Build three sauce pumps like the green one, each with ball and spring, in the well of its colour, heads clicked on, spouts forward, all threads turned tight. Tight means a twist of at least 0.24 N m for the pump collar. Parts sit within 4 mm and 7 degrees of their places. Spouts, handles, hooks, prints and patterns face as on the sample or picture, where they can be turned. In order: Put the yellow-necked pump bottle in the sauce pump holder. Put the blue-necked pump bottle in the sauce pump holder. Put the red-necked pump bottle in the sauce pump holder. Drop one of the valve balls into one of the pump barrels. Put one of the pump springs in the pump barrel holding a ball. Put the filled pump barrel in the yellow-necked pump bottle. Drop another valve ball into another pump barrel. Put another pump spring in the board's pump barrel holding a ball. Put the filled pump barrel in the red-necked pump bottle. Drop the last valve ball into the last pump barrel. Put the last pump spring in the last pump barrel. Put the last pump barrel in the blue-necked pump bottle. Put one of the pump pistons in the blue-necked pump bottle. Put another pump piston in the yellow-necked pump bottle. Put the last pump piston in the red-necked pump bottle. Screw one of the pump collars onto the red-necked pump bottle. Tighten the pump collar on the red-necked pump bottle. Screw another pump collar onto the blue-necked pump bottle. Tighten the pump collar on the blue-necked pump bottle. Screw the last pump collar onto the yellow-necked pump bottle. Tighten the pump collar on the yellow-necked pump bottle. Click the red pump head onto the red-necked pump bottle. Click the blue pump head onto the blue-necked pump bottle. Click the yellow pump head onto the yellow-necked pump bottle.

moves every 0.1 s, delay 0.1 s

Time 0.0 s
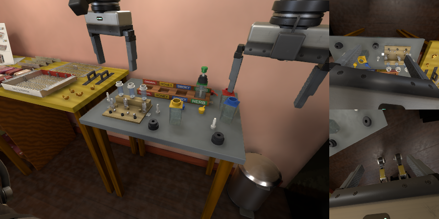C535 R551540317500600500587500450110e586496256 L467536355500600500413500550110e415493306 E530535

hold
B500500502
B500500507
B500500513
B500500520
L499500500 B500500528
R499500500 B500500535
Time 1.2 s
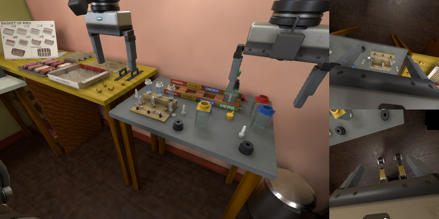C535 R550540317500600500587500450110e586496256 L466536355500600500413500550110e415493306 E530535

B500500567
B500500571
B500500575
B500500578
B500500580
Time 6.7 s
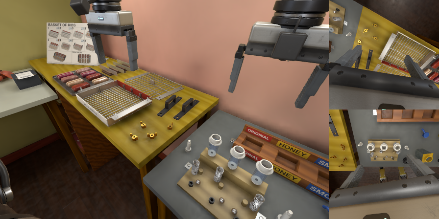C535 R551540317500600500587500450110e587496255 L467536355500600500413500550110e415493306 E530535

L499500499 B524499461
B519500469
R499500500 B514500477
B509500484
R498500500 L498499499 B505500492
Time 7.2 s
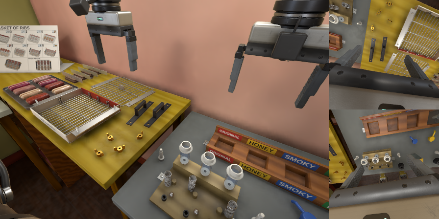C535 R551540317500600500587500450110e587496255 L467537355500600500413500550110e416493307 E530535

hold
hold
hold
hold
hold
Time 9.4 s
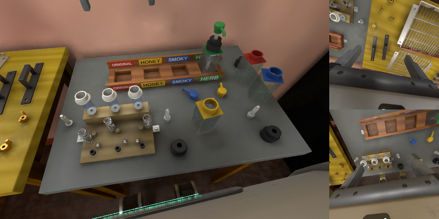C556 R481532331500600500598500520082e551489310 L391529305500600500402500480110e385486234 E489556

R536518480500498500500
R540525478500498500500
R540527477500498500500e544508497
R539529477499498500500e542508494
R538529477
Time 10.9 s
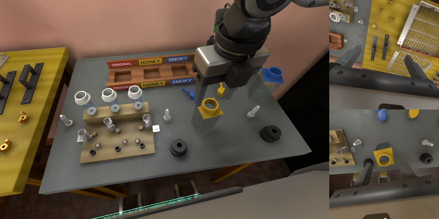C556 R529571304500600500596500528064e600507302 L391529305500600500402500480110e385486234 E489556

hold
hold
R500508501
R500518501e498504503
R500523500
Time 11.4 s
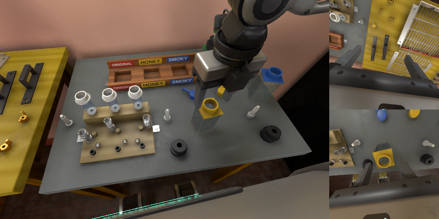C556 R529573304500600500596500528064e600507302 L391529305500600500402500480110e385486234 E489556

R500523500
R500518500
R500512500
hold
hold
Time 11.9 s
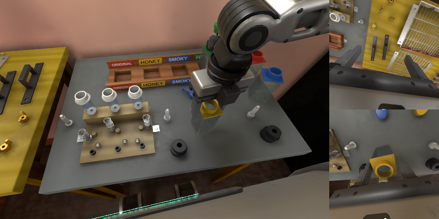C556 R529583304500600500596500528064e599511304 L391529305500600500402500480110e385486234 E489556

hold
R500500500500500500496
hold
R500500500500500500496
hold
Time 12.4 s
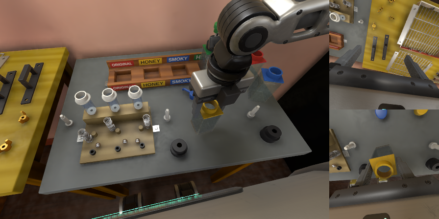C556 R529583304500600500596500528056e599511304 L391529305500600500402500480110e385486234 E489556

R500500500500500500496
hold
R500500500500500500496
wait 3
R499489502
R496478505
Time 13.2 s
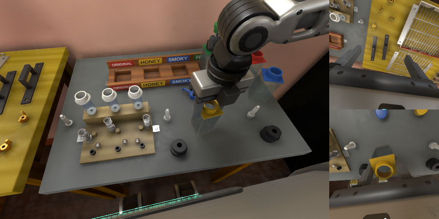C556 R529582304500600500596500528052e599511304 L391529305500600500402500480110e385486234 E489556

R488472515500502500500
R480471526
R472475535500503500500e472485513
R468482539500503500500e468487515
R467489541500503500500
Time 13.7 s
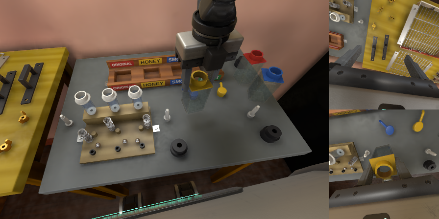C556 R517568318500600499597500524052e588504309 L391529305500600500402500480110e385486234 E489556

R467493542501504500500
R467497543501504500500
R466500543501503501500
R466503542501503501500e458505511
R468506540501503500500
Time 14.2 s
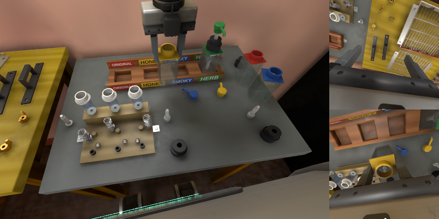C556 R499567341500600499598500518052e566505316 L391529305500600500402500480110e385486234 E489556

R473508534501503500500
R480510527
R488510518501501500500
R494509509500501500500
R498506503
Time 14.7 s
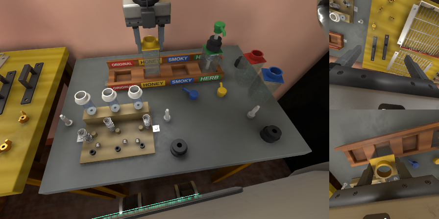C556 R489571353500600500599500515052e553510318 L391529305500600500402500480110e385486234 E489556

R500502501
hold
R500499500
R500500500
R500505500
R499511501
R499515501
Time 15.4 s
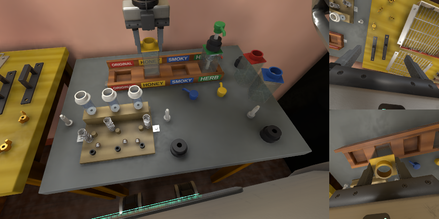C556 R489573353500600500599500515052e552511319 L391529305500600500402500480110e385486234 E489556

R500515500
R500511499
R500507500
R500504500
hold
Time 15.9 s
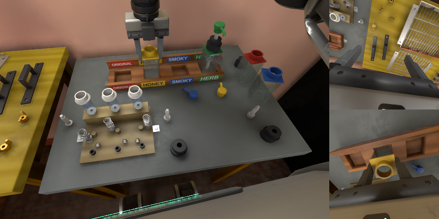C556 R489580354500600500599500515052e552515319 L391529305500600500402500480110e385486234 E489556

hold
R500500500501500500511
hold
hold
hold
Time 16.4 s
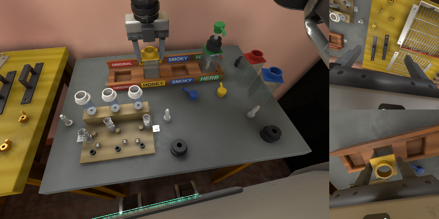C556 R489580354500600501599500515063e552515319 L391529305500600500402500480110e385486234 E489556

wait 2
R500488500e498491499
R501476500e501485497
R504469497500501500500e505483497
R510471493e513484496
R524477486500503500500
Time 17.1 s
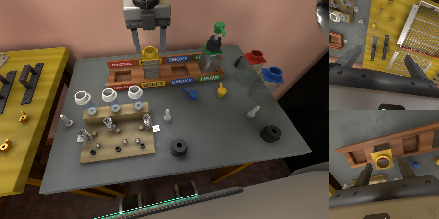C556 R490570353500600501599500514063e553510319 L391529305500600500402500480110e385486234 E489556

R537485477499504500500
R546491474499505500500
R550496475500506500500
R552499477500506500500e553496482
R553500479499506500500e550499479
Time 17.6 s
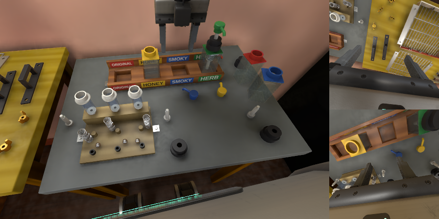C556 R515564340500600501600500504063e581504312 L391529305500600500402500480110e385486234 E489556

R554502481499506500500e549504476
R555504484499506499500e548509473
R555504488500506499500e545511470
R555505490500506500500e542514467
R556505493499506500500
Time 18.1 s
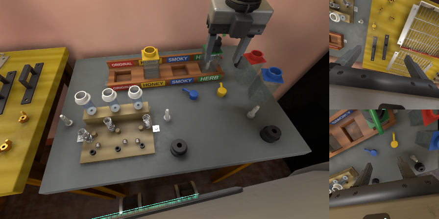C556 R541565333500600501600500494063e602507300 L391529305500600500402500480110e385486234 E489556

R556506496499505499500
R555506499500505499500
R553506501500505499500
R547507503500505500500
R538507504500504500500
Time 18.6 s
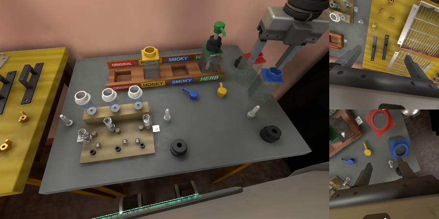C556 R572569332499600500599501484063e621519279 L391529305500600500402500480110e385486234 E489556

R526506503500503499500
R514504502
R506502501
hold
hold
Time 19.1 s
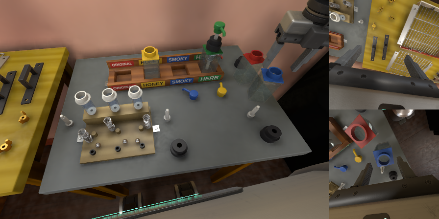C556 R580571333500600500598500481063e623521275 L391529305500600500402500480110e385486234 E489556

hold
R500509501
R500518501500501500500
R500524500
R500524500
R500519500
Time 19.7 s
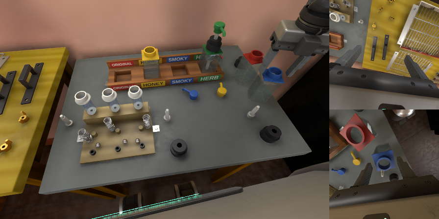C556 R580577333500600500598500480063e623522275 L391529305500600500402500480110e385486234 E489556

R500512500
R500505500
hold
hold
R500500500500500500496
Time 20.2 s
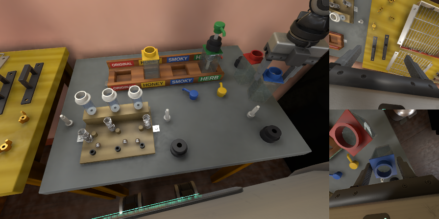C556 R580583333500600500598500480063e623523276 L391529305500600500402500480110e385486234 E489556

hold
R500500500500500500496
hold
R500500500500500500496
hold
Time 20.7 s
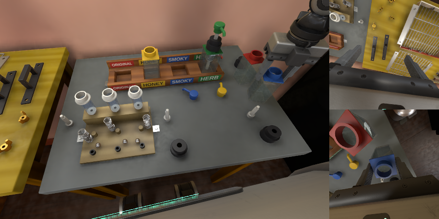C556 R580583333500600500598500480052e623523276 L391529305500600500402500480110e385486234 E489556

R500500500500500500496
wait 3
R498490499
R493479498500499500500
R479472495500497500500e496489507
R465472492500496500500e491482515
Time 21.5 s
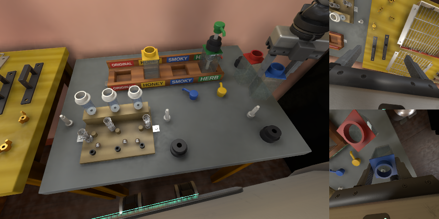C556 R578577333500600500598500481052e623523276 L391529305500600500402500480110e385486234 E489556

R455477492500495500500e486482523
R450483494500494500500e480480529
R447488499499493500500
R447491505500492501500
R448495512500492501500
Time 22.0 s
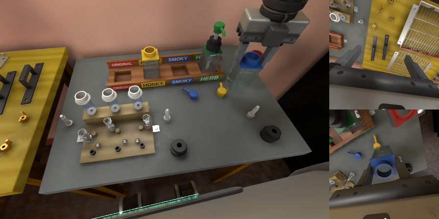C556 R552567330501600500600499492052e614512289 L391529305500600500402500480110e385486234 E489556

R449497519500493501500
R452499525500493500500
R455502530500492500500e455494530
R460504535501493501500e455497526
R465506537501494501500e458502522
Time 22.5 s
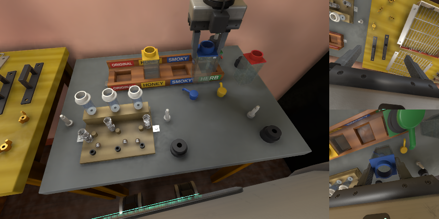C556 R526567342501600499600500507052e592506307 L391529305500600500402500480110e385486234 E489556

R473508534501494500500e464506517
R481509529501495500500e470507513
R489508520
R495507511500499500500
R499504504
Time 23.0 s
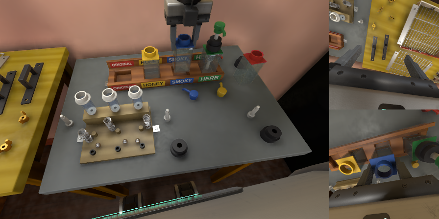C556 R514572357500600500599500514052e573509316 L391529305500600500402500480110e385486234 E489556

hold
hold
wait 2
R500505501
R500511501
R500515501
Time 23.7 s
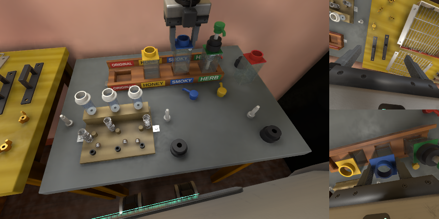C556 R515573357500600500599500514052e573510316 L391529305500600500402500480110e385486234 E489556

R501514501501500500500
R500512500
R500508500
hold
hold
